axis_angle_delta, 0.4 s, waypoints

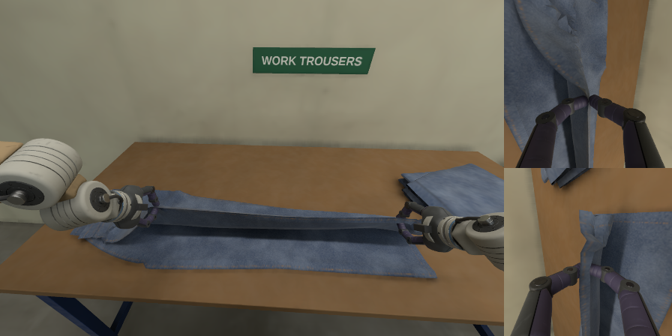R 494 -370 905, 73 0 -68, -68 1 -73, 0, tips 0 -10 143, 0 6 143. L 484 287 931, 68 0 -73, 73 1 68, 0, tips 0 9 143, 0 -7 143. Base. Head 3 35. Camera 113 5 1338, 81 5 -58, 6 -100 0

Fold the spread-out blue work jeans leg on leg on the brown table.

right position: -0.6 -0.1 -0.5; rotation: 0.01 -1.00 0.02 1.0; thumb: 0.0 2.5 -1.6; index: 0.0 -3.5 -2.6
left position: -0.9 0.0 -0.6; rotation: 0.14 -0.99 -0.01 0.4; thumb: 0.0 -2.6 -1.7; index: 0.0 3.7 -2.8
base: 0.0 0.0 0.0
head: 0.0 0.1
